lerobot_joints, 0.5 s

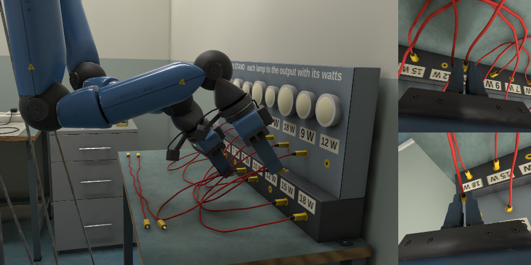R joints 14 -3 113 1 -75 -1, 522 -326 153, 56 -13 -82, 23 97 0, 11. L joints -52 17 75 -33 -75 64, 493 -129 82, 59 9 -80, -14 99 1, 11. Torso joints 781. Base. Camera 186 -963 361, 27 94 -20, 96 -27 3
{"right_j1.pos": 14.2, "right_j2.pos": -3.2, "right_j3.pos": 113.4, "right_j4.pos": 0.5, "right_j5.pos": -75.3, "right_j6.pos": -1.0, "right_grip.pos": 12, "left_j1.pos": -52.3, "left_j2.pos": 17.1, "left_j3.pos": 74.5, "left_j4.pos": -32.7, "left_j5.pos": -74.6, "left_j6.pos": 64.3, "left_grip.pos": 12, "t1.pos": 781.1, "forward.pos": 0.0, "left.pos": 0.0, "turn_left.pos": 0.0}

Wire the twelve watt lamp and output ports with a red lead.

{"right_j1.pos": 17.0, "right_j2.pos": 6.0, "right_j3.pos": 104.4, "right_j4.pos": 10.1, "right_j5.pos": -76.8, "right_j6.pos": -16.9, "right_grip.pos": 0, "left_j1.pos": -49.4, "left_j2.pos": 25.9, "left_j3.pos": 54.7, "left_j4.pos": -31.7, "left_j5.pos": -59.0, "left_j6.pos": 60.7, "left_grip.pos": 0, "t1.pos": 781.1, "forward.pos": 0.0, "left.pos": 0.0, "turn_left.pos": 0.0}
